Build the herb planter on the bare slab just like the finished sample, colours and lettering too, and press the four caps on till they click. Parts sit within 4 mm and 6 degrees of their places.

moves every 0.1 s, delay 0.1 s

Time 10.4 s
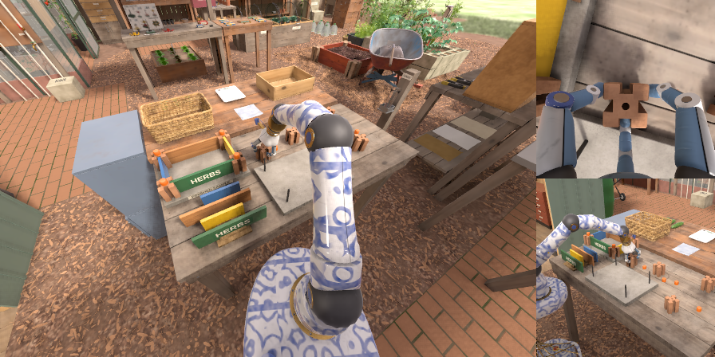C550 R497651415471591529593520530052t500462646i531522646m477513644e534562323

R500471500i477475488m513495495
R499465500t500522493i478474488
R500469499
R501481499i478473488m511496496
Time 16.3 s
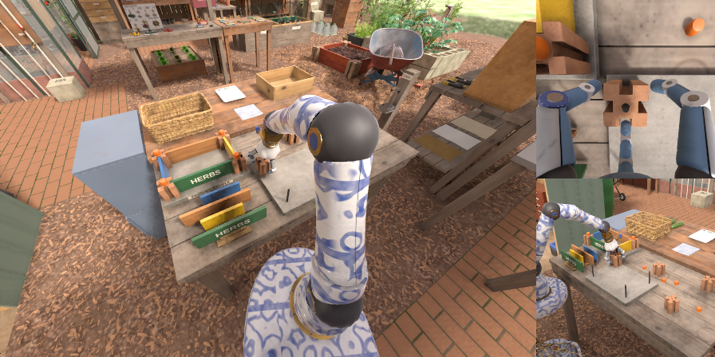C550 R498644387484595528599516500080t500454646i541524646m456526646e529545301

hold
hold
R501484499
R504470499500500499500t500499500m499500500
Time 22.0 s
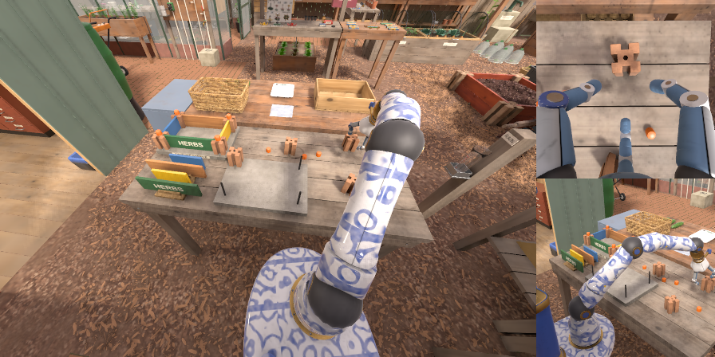C550 R608633414507590543579521442077t500453646i540523647m459523647e565562317

B504470521
B504476517
B503482513
B501487509
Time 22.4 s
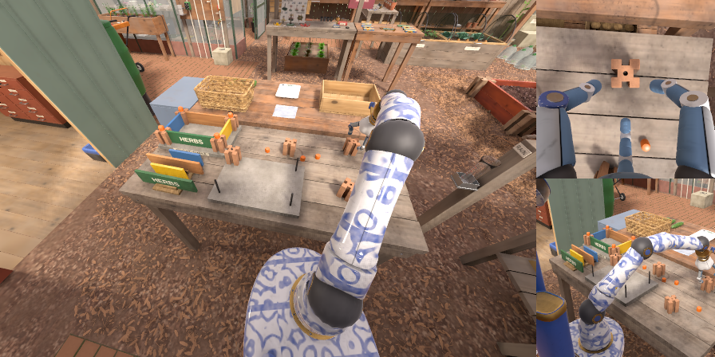C550 R608633414507590543579521442077t500453646i540523647m459523647e564562317

B500493505
hold
hold
R501506508500501500500
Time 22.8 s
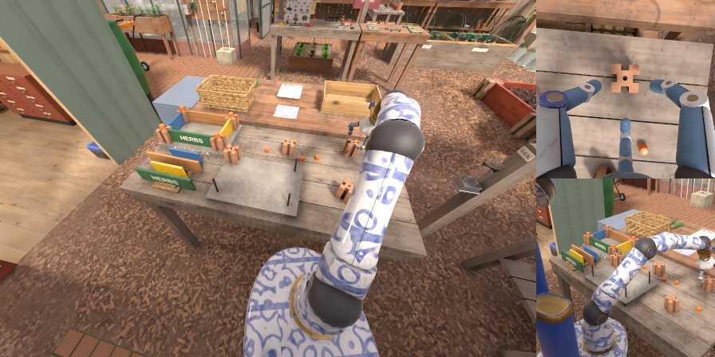C550 R608633414507590543579521442077t500453646i540523647m459523647e564562317

R503513517
R503519522500502500500
R503521520501502500500
R502522512
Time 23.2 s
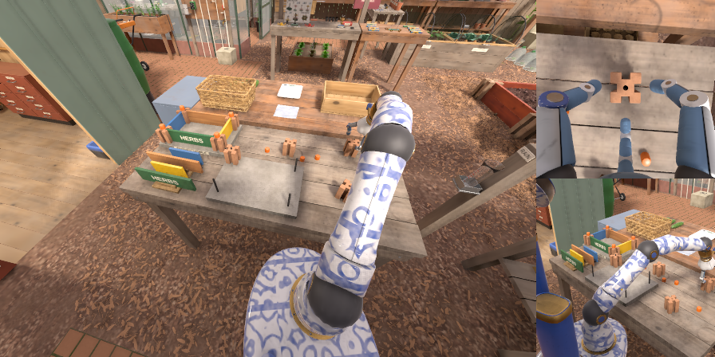C550 R609638420508590542578521441077t500453646i540523647m459523647e565568322

R501523505
R500521501
R500518500
R500511500
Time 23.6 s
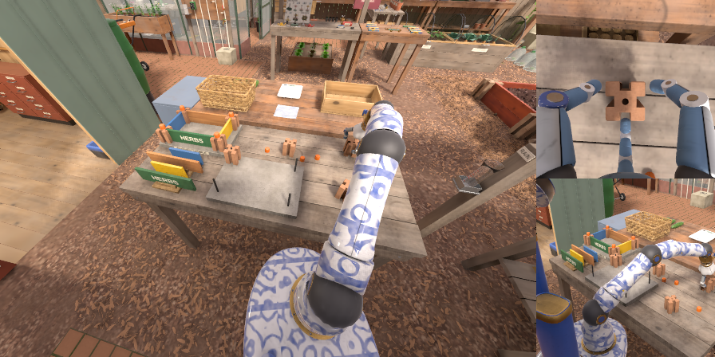C550 R610648423508590543577522440077t500453646i540523647m459523647e567574325

hold
hold
Rt500503500i498499500m503499500
Rt500508500i493496500m507496500
Rt500512500i490494500m511494500
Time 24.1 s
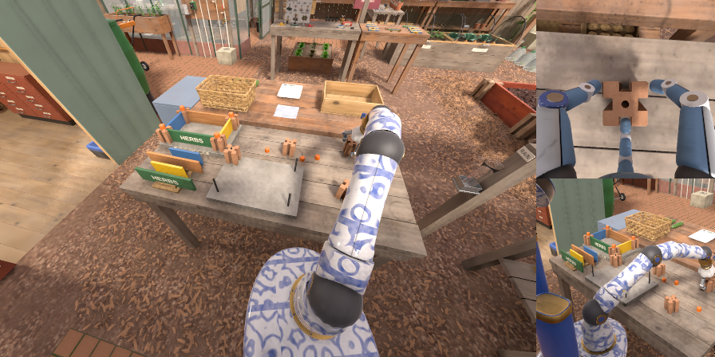C550 R610651423508590543577522440077t500454646i540523647m460523647e567574326

Rt500512500i490494500m510494500
Rt500499500i501500500m511494500
Rt500505498i494495498m504498498
Rt500514496i482488494m511493495
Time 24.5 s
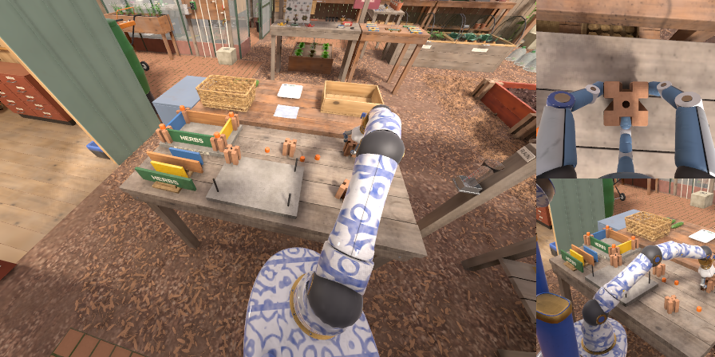C550 R609650423508590543577522440061t500460647i535521647m470517647e567574326

Rt500524493i472483489m518490491
Rt500524492i472481488m518490492
Ri474479488m513493495
Rt500523492i475478488
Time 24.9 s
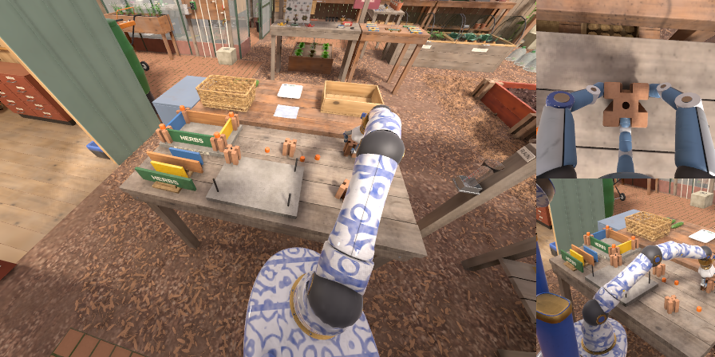C550 R610651423508590543577522440052t500462646i532522646m477513644e567574326

Ri475477487m513494495
R500497499i475476487
R500485499
R500471500t500522493i477475488
R500465500
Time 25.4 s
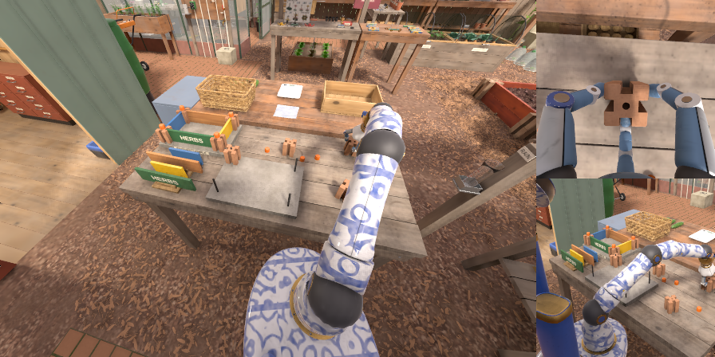C550 R609647423508590543577522440051t500462646i532522646m478512644e566574325

R500469499i478474488m511495496
R500481499
R499492500i478473488m509496497
hold
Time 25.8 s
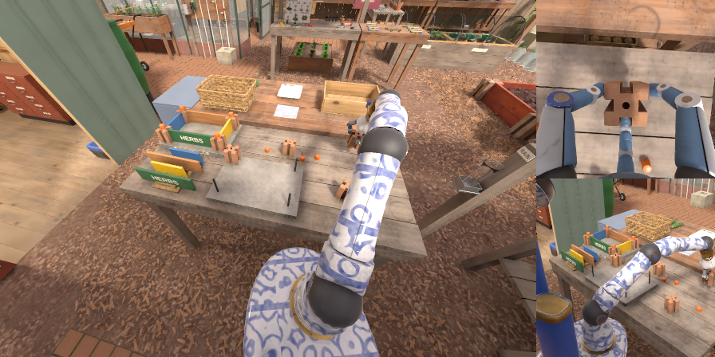C550 R610637423508590543577522440051t500462646i532521646m479512644e566571324

hold
R491490494i478473487m508497497
R481481488499501500500
R472472482i478472487m507498498
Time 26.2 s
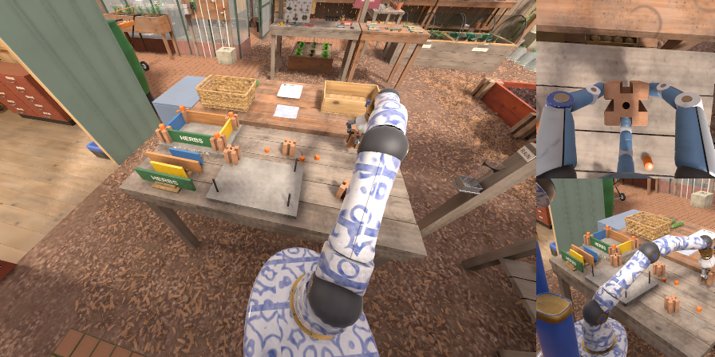C550 R607635421508590543577522440051t500462646i533521646m479513644e564570323

R468469479499501501500
R466468477m505498498
R463469477498500501500
R461474476497500500500
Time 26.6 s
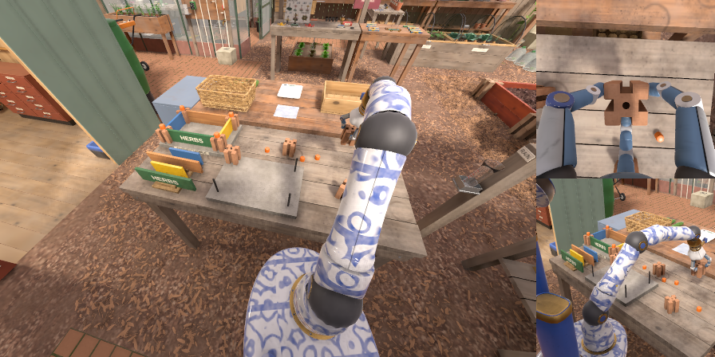C550 R595624414508590542576522439052t500462646i533521646m479513644e555556314

R459480474498501500500
R457487473498501501500m504499499
R456492473498501501500
R456496473497501501500
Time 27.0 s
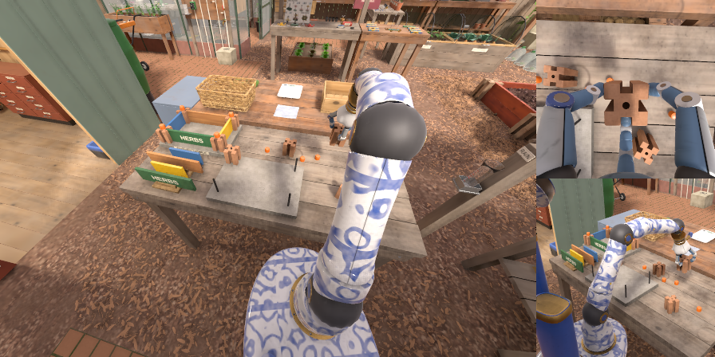C550 R575615402508591540576520438052t500462646i533521646m479513644e545546302

R456498473
R456499472498501500500t501522492m503499499
R456499472498501500500
R456499473497500501500
